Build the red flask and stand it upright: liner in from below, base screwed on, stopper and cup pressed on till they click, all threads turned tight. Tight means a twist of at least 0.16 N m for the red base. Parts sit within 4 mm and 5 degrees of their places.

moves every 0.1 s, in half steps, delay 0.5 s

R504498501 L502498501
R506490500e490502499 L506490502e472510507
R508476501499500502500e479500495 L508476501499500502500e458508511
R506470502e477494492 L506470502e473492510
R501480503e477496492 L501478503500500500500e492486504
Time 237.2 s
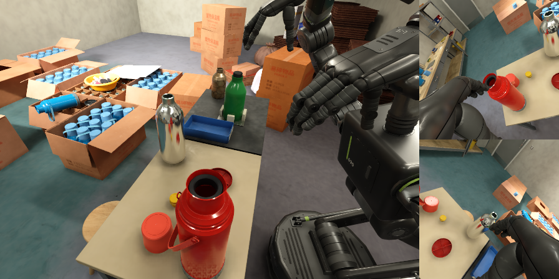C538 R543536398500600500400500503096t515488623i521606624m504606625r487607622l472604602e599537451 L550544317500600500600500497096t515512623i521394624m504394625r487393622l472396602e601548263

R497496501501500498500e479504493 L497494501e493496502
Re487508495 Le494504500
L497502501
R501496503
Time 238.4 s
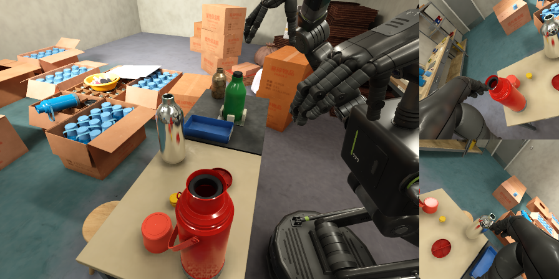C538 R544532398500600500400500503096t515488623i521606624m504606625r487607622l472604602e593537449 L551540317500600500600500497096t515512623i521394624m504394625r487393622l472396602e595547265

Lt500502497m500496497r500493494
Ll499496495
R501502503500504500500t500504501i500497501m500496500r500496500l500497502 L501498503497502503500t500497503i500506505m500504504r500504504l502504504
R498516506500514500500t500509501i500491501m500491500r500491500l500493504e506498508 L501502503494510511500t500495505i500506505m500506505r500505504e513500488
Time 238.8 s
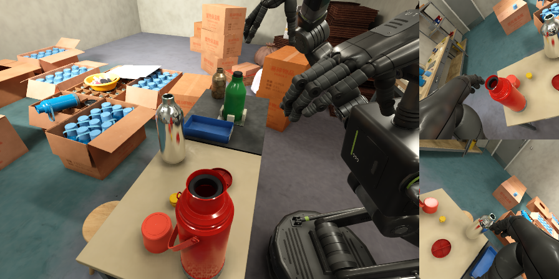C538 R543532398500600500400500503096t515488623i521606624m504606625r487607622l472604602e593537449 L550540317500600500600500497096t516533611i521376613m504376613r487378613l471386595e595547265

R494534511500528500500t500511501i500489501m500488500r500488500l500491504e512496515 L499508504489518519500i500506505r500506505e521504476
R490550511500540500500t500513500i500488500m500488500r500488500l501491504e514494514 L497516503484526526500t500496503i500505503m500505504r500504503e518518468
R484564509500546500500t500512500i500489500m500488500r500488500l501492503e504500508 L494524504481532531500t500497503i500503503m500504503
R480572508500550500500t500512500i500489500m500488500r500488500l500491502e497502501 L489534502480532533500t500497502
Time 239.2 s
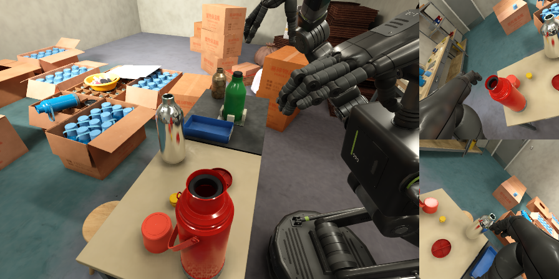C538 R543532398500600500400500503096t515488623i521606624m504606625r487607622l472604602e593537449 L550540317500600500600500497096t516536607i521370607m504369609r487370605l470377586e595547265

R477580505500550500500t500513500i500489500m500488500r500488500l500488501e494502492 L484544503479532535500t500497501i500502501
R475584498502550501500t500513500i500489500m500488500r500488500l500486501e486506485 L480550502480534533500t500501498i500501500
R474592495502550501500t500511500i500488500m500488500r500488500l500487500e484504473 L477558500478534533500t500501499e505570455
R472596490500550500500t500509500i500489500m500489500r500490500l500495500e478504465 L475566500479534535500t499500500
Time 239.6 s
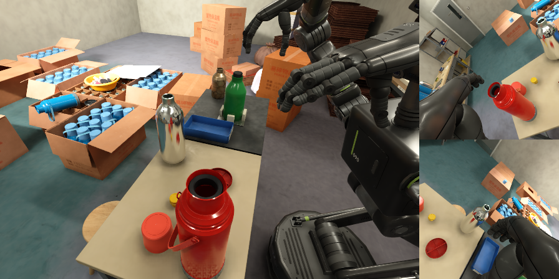C538 R541541400500600500403500526075t515502624i521592625m504592625r488592622l472594607e595536451 L549543317484598492597515481096t515530612i521378613m504377614r487377611l472384593e599549260

R470602489500550500500t500502500i500494500m500495500r500495500l500496500e475506457 L470574500479532535500t500498501
R469600487499550502500t500502500i500496500m500497500r500497500l500497500e470510451 L471574498480532533500
R471600486499548502500e460524450 L471578498481532531500
R471600486500548500500t501512497i500493498m500496499e450540449 L469578498481532531500
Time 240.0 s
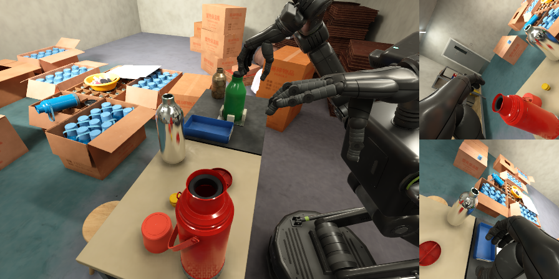C538 R536559400500600500420500560045t515517624i521578626m504577625r488577622l472579609e594537450 L543553317456589484583533454096t515529613i521380615m504379616r487378612l472384593e600559251

R471604486500548500500t500503500i500499500m500499500e449548446 L468582495481532531500
R471604486500548500500i500502500 L468584493480532533500
R472600484499548502500i500503501 L471584492480532533500
R474600484499550502500 L473584493480534533500
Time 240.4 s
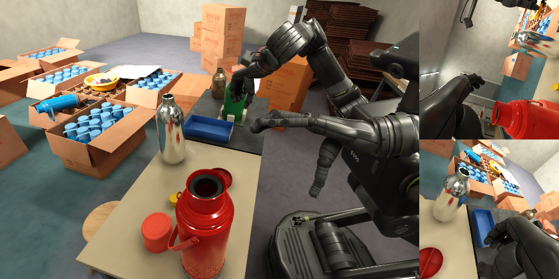C538 R529581397500600500447500585032t515522624i521569626m504569625r488570622l472572609e589538442 L536569316432572485559541431096t515527614i521380615m504379616r487378612l472384593e605575241

R476600485500550500500 L474588489480534533500
R477596486500550500500e459596454 L476586485479534535500
R481592487499550502500e461604459 L478584484479534535500
R486586491499550502500e476588453 L483578481479534535500
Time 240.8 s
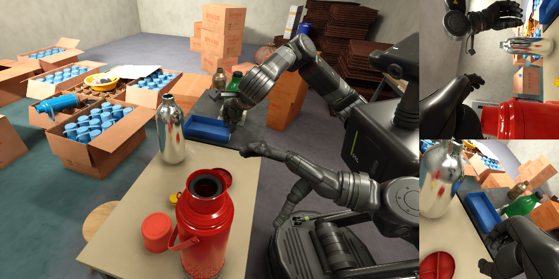C538 R522604393501600500480500598026t515526624i521568625m504568625r488569622l472571609e578548430 L528586315414551493531540414096t514527614i521380615m504379616r487378612l472383593e616589235

R491578495500548500500e488570445 L490572480480534533500
R495568496500548500500e496562446 L497572478481534531500
R498558499499546502500e496556450 L500564477481530531500
R499542502499536502500e503544461 L503546480483524524500
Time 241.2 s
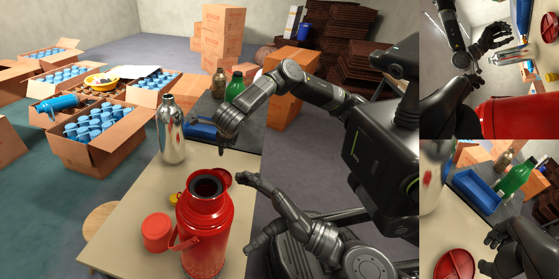C538 R516626390501600500519500598027t515526624i521568626m504568625r488569622l472571609e569565419 L521605312405528510499529404096t514527614i521380615m504379616r487378612l472383593e624596232

R503526503500524500500e505532468 L504528489488518517500
R506510502500512500500e503518480 L503512497
hold
R503496503
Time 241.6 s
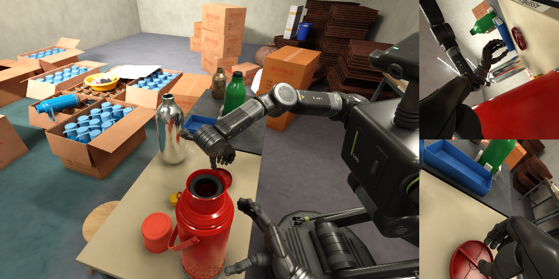C538 R514643388501600500553499585027t515526624i521568626m504568625r488569622l472571609e565582409 L519621308405507531470510405096t514527614i521380615m504379616r487378612l472383593e622596232

hold
hold
hold
R505498504 L501494503
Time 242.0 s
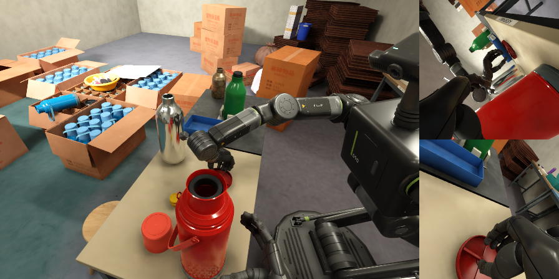C538 R514648388500600500565499576027t515526624i521568626m504568625r488569622l472571609e565588403 L520626305409500541459500409096t514527614i521380615m504379616r487378612l472383593e620597233

R507496505 L501492503
hold
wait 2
R499512502500498500500t500504500i500496500m500497500r500496500l500497500 L485500505
R496526501499496502500t500505500i500494500m500495500r500495500l500495500 L466502511499500502500
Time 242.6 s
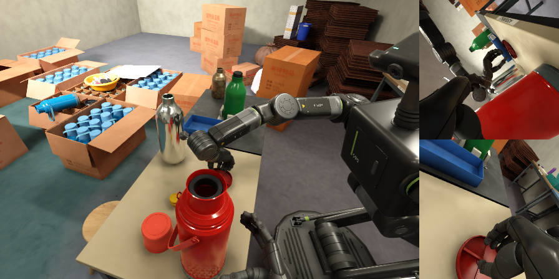C538 R514648388500600500565499576027t515526624i521568626m504568625r488569622l472571609e565588404 L520626305409500540460500409096t514527614i521380615m504379616r487378612l472383593e620597233

R496530501t500505500i500494500m500495500r500495500l500495500e500538487 L455502518
R497526501500498500500t500505500i500494500m500495500r500495500l500495500e503536491 L452498521
R503522503t500504500i500494500m500495500r500495500l500495500e501528492 L457496519
R504518501t500504500i500494500m500495500r500495500l500495500e505522493 L463496515
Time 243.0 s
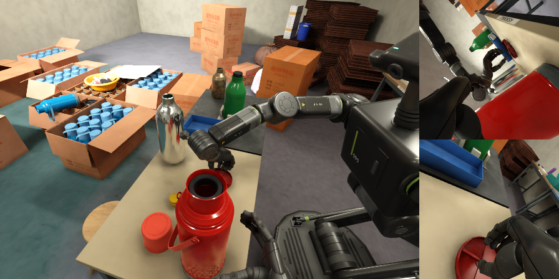C538 R514647388500600500565499576027t515526624i521568626m504568625r488569622l472571609e565587404 L519626306409500540460500409096t514527614i521380615m504379616r487378612l472383593e620597233

R503508503t500504500i500494500m500495500r500495500l500495500 L470494513
Rt500505500i500493500m500495500r500495500l500495500 L477498511
Rt500505500i500495500m500495500r500495500l500495500 L487498506
Ri500499499m500494500r500494500l500495500
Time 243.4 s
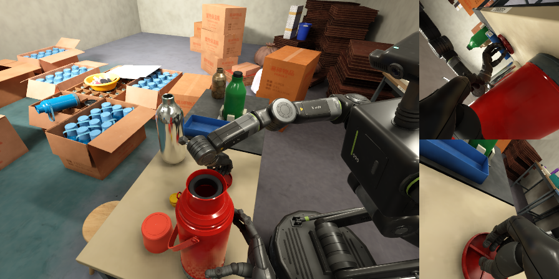C538 R513654388500600500564500577016t515531624i521561626m504563625r488563622l472566609e565593402 L510626309409500541459500409096t514527614i521380615m504379616r487378612l472383593e610598236

Rt501510497i499491497m500498499r500492500l501492500
Rt503528487i498481492m500494496r501496498 L501498503
Rt506544473i498474486m501490493r501493497
Rt507547469i496473485m501489494r501493496
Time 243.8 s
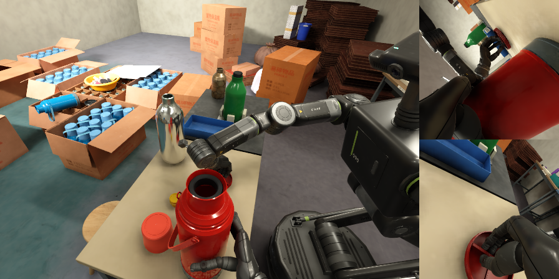C538 R513656388500600500564500577005t515536625i521555626m504556626r488557622l472559609e565596402 L503626311409500541459500409096t514527614i521380615m504379616r487378612l472383593e604598239

Rt507549468i494473485m501488494r501494497l500499500
Rt506547470i496470484r501494497
Ri496468483
Rr501495498 L504496501
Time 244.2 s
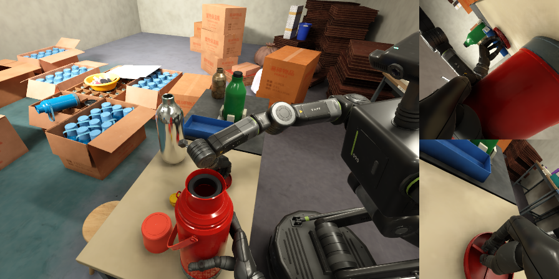C538 R513656388500600500564500577001t516536625i522552626m504553625r487551623l472551610e565596402 L503626311409500540460500409096t514527614i521380615m504379616r487378612l472383593e603598240

hold
hold
hold
Lt485498501
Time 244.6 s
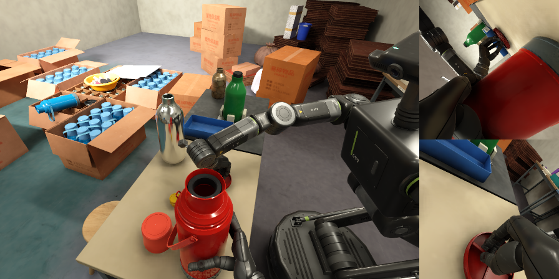C538 R513656388500600501563499577000t516539624i521553626m505552625r488550621l473549609e565596402 L502626311409500540460500409096t514527614i521380615m504379616r487378612l472383593e603598240

Lt485487506
Lt486476508
Lt496472507
Lt502465506
Lt504455504
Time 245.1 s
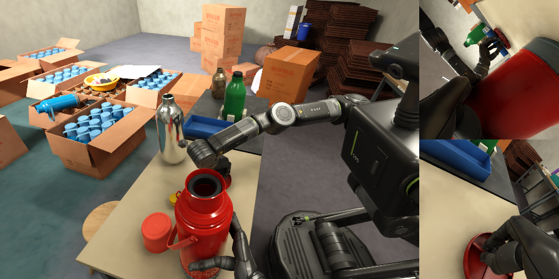C538 R513656388500600501563499577000t517538624i521553626m505552625r488550621l473549609e566596402 L503626311409500540460500409096t514527614i521380615m504379616r487378612l472383593e603598240

Lt500459504i500503502
Lt499463503i500507504m500505502r500504502l500501501
Lt498465502
Lt498466502i500510506
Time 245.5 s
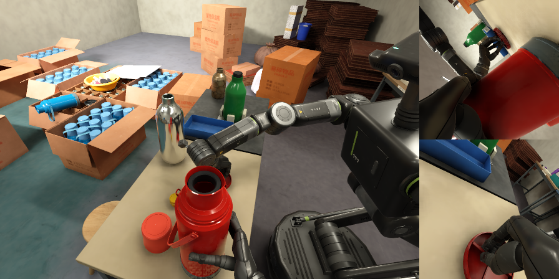C538 R513656388500600501564499577000t517538624i521553626m505552625r488550621l473549609e566596402 L503626311409500540460500409096t499511621i521378614m504378616r487378612l472383592e603598240

Ll501503503
Rt505546470m500489495
R506496502 L501496503
R504474499497492501500 L500482506500498500500
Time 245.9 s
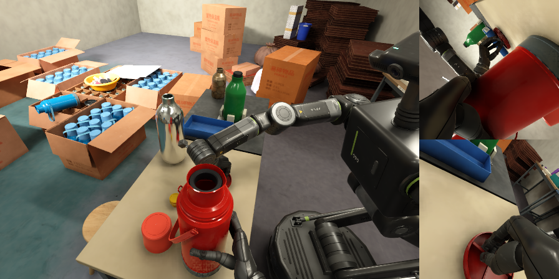C538 R513656388500600501564499577000t517538624i521553626m505552625r488550621l473549609e566596402 L503626311409499540460499409096t500503623i521373610m504373614r487374610l471380589e603598240

R504444499495482502500e492456540 L500464513500494500500
R504412499494474506500e493438550 L500444517502492501500
R504396501492470506500e503428541 L502436524500492500500
R504390506492466506500e508422539 L498428535500490500500
R507392511494464506500 L494424547500490500500
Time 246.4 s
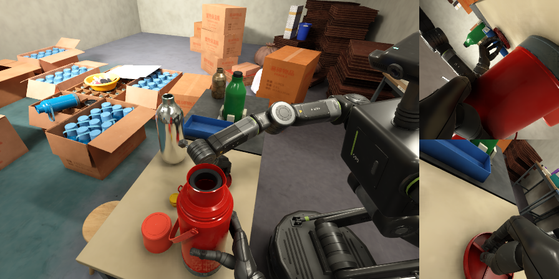C538 R513656388500600501563499578000t516539624i521553626m503552625r488550621l473549609e565595402 L503626311408500540460499408096t500503623i521372610m504373614r487374610l471380590e603598240

R507392517493464508500e521414541 L492422559500490500500
R507394522493464508500e531412538 L490420564501488503500
R510400527493464508500e530422540 L489420573501488503500
R510408531495466509500 L486424578500490500500
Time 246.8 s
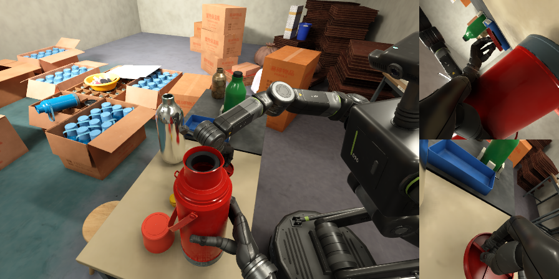C538 R513637387497600495546506589000t516539624i521553626m503552625r488550621l473549609e565582412 L502615315406500535465500406096t500503623i521372610m504373614r487374610l471380590e604595239

R510410533495466509500 L484418581500492500500
R513420536495466509500 L484428581500490500500
R513424536494468511500e536458553 L484428583499490502500
R512426538494468511500e541460552 L483430585499490502500
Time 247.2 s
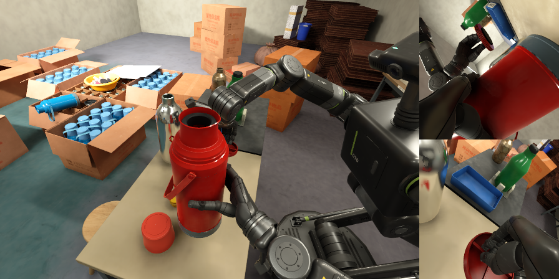C538 R514614391493599489520512597000t516539624i521553626m503552625r488550621l473549609e569563422 L499599327404500526474500404096t500503623i521372610m504373614r487374610l471380590e600590242

R514430539496470511500e540468554 L482430587502490501500
R514434539496470511500t504546470i496467482m502489494 L482432587502490501500
R514438539496470511500 L482434589499492502500
R513442541495468513500 L480438588499492502500
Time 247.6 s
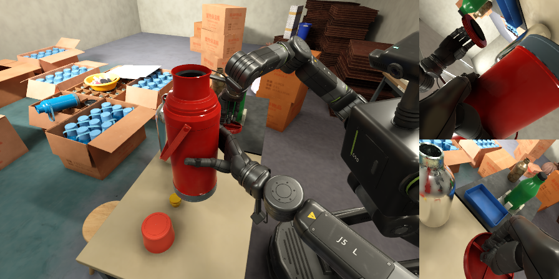C538 R515596398490598483494516598000t516539624i521553626m503552625r488550621l473549609e577551434 L495583344402500519481500402096t500503623i521372610m504373614r487374610l472380590e589583250

R515444541495468513500 L477438589499490502500
R515446543497468516500 L477438589502490501500
R515448541497466516500 L477438589502490501500
R516450539496464518500 L477440589499488502500
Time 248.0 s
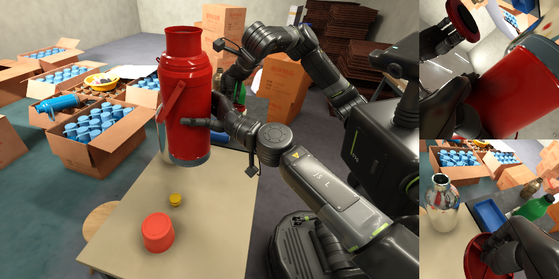C538 R518582405486596477470518594000t516538624i521553626m505552625r488550621l473549609e586543447 L491569363401500511489500401096t500503623i521372610m504373614r487374610l472380590e577575265

R516454538495462520500 L473444590499488502500
R517458536496458522500 L470448587499486502500
R516466527498458525500e524548564 L470456574501486503500
R514474520498460525500e520550558 L473464560501486503500e506512615
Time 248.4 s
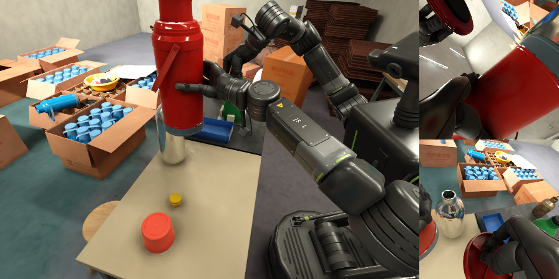C538 R520570414482594471446516583000t517538624i522553626m507552625r488550621l473549609e594542461 L485556382400500504496500400096t501503623i521372610m504373614r487374610l472380590e570565285

R511486510497468520500e519538543 L478478539499490502500
R509488503499476515500 L484488522500492500500
R507492498499486508500 L494490504501496503500
hold
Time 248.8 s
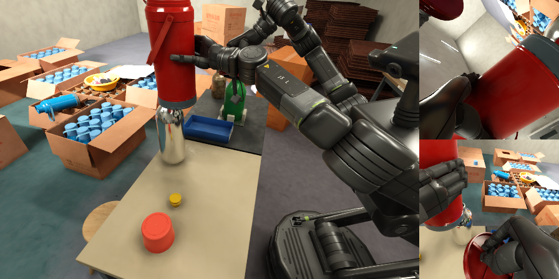C538 R523561422479590462422508562000t517538624i522553626m507552625r488550621l473549609e603547475 L478545401400500494506499400096t501503623i521372610m504373614r487374610l472380590e569557311

R501498496 L502496494
hold
L503498499
hold
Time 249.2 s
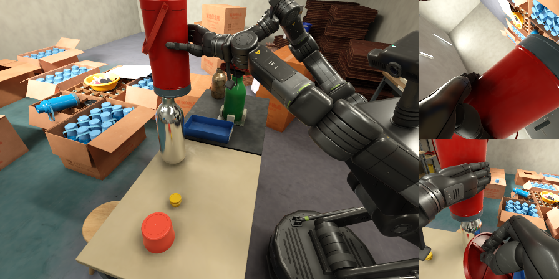C538 R525558425476586456410497544000t517538624i522553626m507552625r488550621l473549609e607555484 L474541410401500486514499401096t501503623i521372610m504373614r487374610l472380590e571559331

R503496497 L504498495
R502496494 L505498493
hold
hold
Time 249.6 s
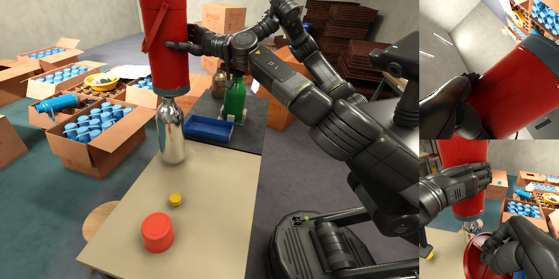C538 R525558424476586455410497543000t517538624i522553626m507552625r488550621l473549609e607556485 L474541409401499487513500401096t501503623i521372610m504373614r487374610l472380590e571559332

hold
L488508509499508502500
L476522519499514504500
L480552516499512502500
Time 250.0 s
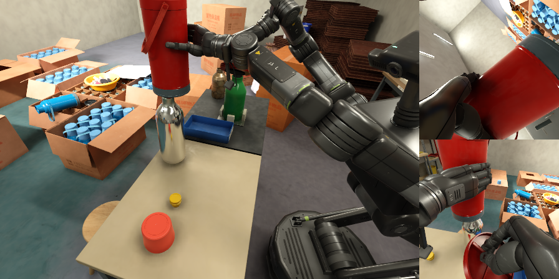C538 R525558424476586455410497543000t517538624i522553626m507552625r488550621l473549609e607556485 L474541409401499487513500401096t501503623i521372610m504373614r487374610l472380590e571559331

L492574506
L501578498
L504568495501502503500
L506554496
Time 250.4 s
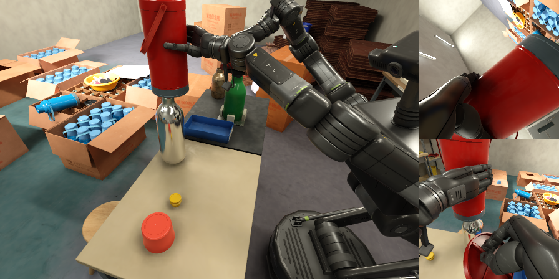C538 R525557424475586455410497543000t517538624i522553626m507552625r488550621l473549609e607556485 L472543411400498490510499400096t501503623i521372610m504373614r487374610l472380590e570560332

L503546497500500500500
L503540499
L503540499
L503552497
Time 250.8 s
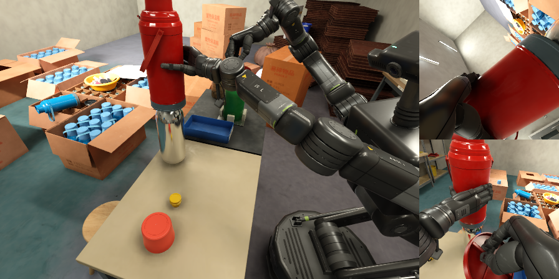C538 R524558424476586455410497543000t517538624i522553626m507552625r488550621l473549609e607556485 L469559413400498494506499400096t501503623i521372610m504373614r487374610l472380590e566569331

L504568495
Rt504546471i496468482m498488493 L503584497
L501596498e492570497
L503602499
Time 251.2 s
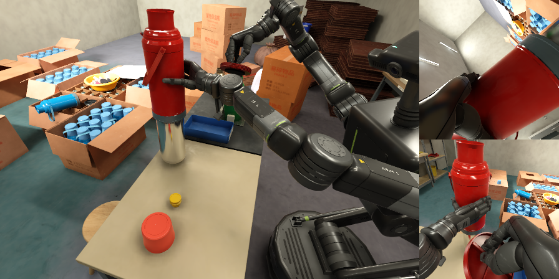C538 R525558424476586455410497543000t517538624i522553626m507552625r488550621l473549609e607556485 L469569413400497495505499400096t501503623i521372610m504373614r487374610l472380590e563576327

L504600499
L503600497
L503600497e509570510
L503586497e511550512
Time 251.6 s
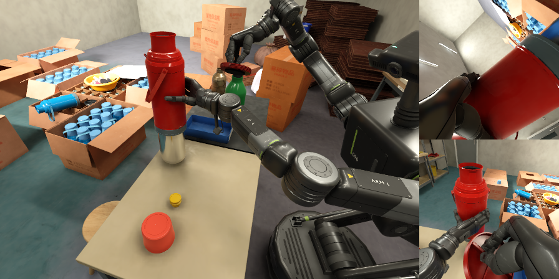C538 R525558424476586455410497543000t517538624i522553626m507552625r488550621l473549609e607556485 L470586413400498495505499400096t501503623i521372610m504373614r487374610l472380590e561588325

L503564499e511540512
L503546499e509534512
L503534497
L503514497
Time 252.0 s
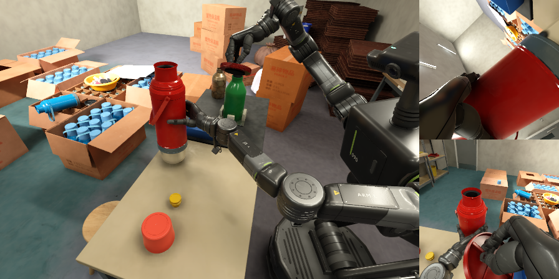C538 R525558424476586455410497543000t517538624i522553626m507552625r488550621l473549609e607556485 L469609412400498495505499400096t501503623i521372610m504373614r487374610l472380590e561605325

hold
hold
hold
hold
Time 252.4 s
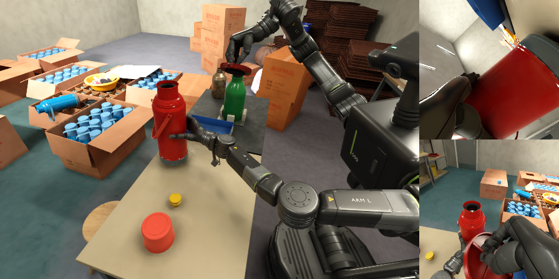C538 R525558424476586455410497543000t517538624i522553626m507552625r488550621l473549609e607556485 L470623413400497495505499400096t501503623i521372610m504373614r487374610l472381590e563614326

hold
L501494498
L501492498
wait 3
R503496497501496503500 L498492487510500497500e500500494
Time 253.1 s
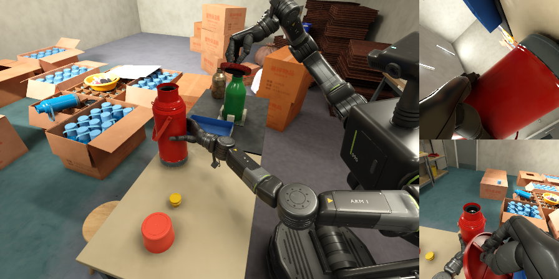C538 R524558424476586455410497543000t517538624i522553626m507552625r488550621l473549609e607556485 L470624412400497495505499400096t501503623i521372610m504373614r487374610l472381590e563616326

R505496498502492507500 L494488475520500492500e499506485
R505496498501490509500 L488486462527500490500e502516477
R506498496500490511500 L487488457532500488500e504524476
R506498496500488511500 L484488454532500488500e505526479
R507498498501488509500 L485492457532500488500e507528481
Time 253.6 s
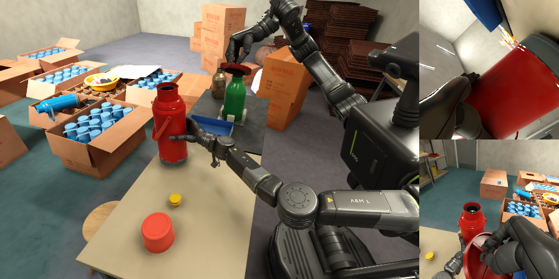C538 R525558424476586455410497543000t517538624i522553626m507552625r488550621l473549609e607556485 L469624413400497495505499400096t501503623i521372610m504373614r487374610l472381590e563616326

R504496499499490508500 L485494457532498488500
R505496498499490510500 L487496459532500488500
R506496496500490511500 L487498459532500488500
R508496496501490509500 L487500457532500488500
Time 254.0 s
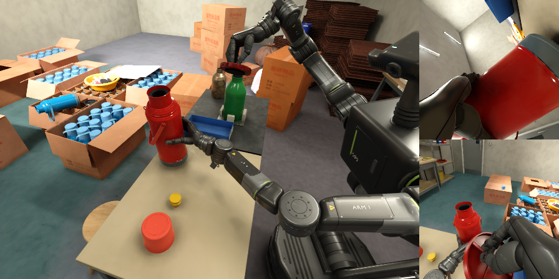C538 R525557424473585454408491537000t517538624i522553626m507552625r488550621l473549609e608558487 L467623406400506495506516402096t501503623i521372610m504373614r487374610l472381590e563618321

R506496496501490509500 L487504459532500488500
R506496496501490509500 L487506457534500489500
R506496496500488511500 L489510460534500489500
R506494496500490511500 L489512460532500488500
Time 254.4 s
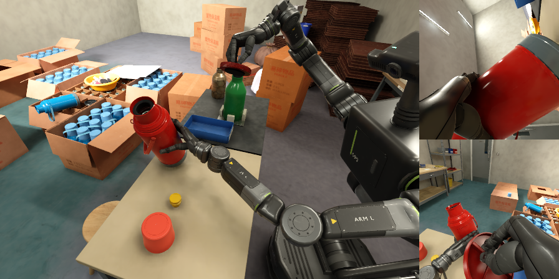C538 R525557424471583452406485529000t517538624i522553626m507552625r488550621l473549609e610561490 L463623397401517498509538408096t501503623i521372610m504373614r488374610l472381590e565624317

R508494494500490511500 L488514462532498488500
R509494493500488511500m498487493r501494497 L490516463532498488500
R507494492500488511500 L491520465532500488500
R507494492502490511500 L491522465531500490500
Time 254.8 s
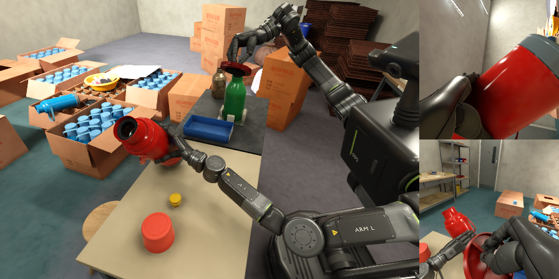C538 R526557423469581451405478522000t517538624i522553626m507552625r488550621l473549609e611564492 L459625388404526503513558420096t501503623i521372610m504373614r488374610l472381590e568632316

R508492488502488511500m497486492r501495498 L492524468532500488500
R509490486502488511500 L494520470532500488500
R509490486502486513500 L500488475534500489500
R510488482501486515500m499489493 L511452481534502487500
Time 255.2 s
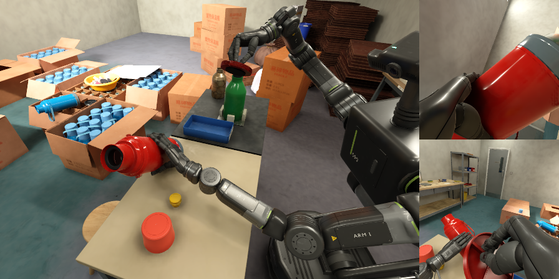C538 R527556422467579448406470514000t517538624i522553626m507552625r488550621l473549609e613567494 L456630381407535510521574436096t501503623i521373611m504373614r488374610l472381590e572639319

R514486477502484518500 L528418480534506487500
R514484473504482518500 L548410479535508485500e488488402
R512484470502484518500 L566416476535508485500e501494407
R512482470502484518500 L576422478535508485500e511502421
